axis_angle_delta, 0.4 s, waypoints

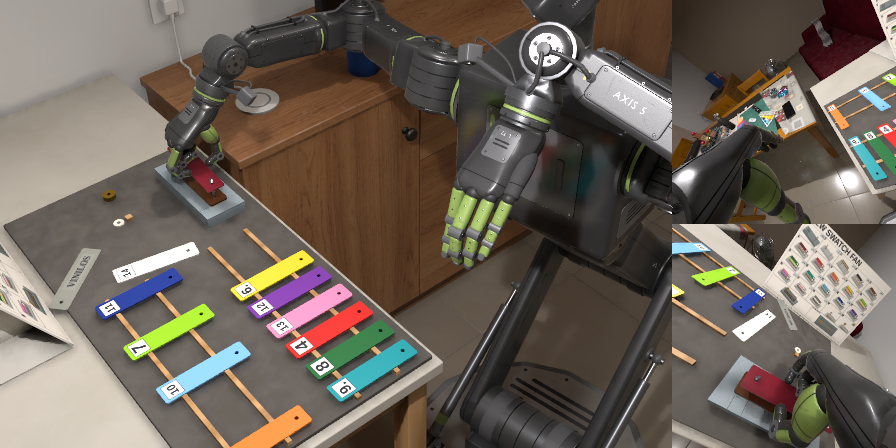R 291 -580 908, -2 3 -100, 97 -22 -3, 18, tips 16 23 107, 17 68 108, 6 45 63, -10 43 56, -22 42 51. L 365 92 1192, 0 0 -100, -100 0 0, 96, tips 15 12 123, 21 -106 124, 4 -106 125, -13 -107 122, -28 -104 102. Base. Camera 1088 570 1945, -53 -54 -65, -67 74 -6

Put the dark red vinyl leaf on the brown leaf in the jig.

right position: 0.0 0.0 -0.6; rotation: -0.72 -0.69 -0.08 0.1; gripper: 0.3; thumb: 0.1 0.7 -0.2; index: 0.1 -0.8 -0.3; middle: 0.0 0.0 0.0; ring: 0.0 0.0 0.0; little: 0.0 0.0 0.0
left position: 0.0 0.0 0.0
